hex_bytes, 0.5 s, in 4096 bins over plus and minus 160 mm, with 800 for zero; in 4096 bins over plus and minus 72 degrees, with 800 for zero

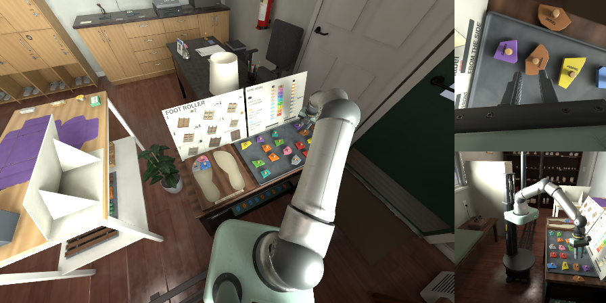R 473 653 668, 18 96 20, 74 0 -68, 25. Base. Head 10 54. Camera 734, 0 81 59, 100 0 0

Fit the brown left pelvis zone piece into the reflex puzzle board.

89F8689027F680A81CC4D800800800800800
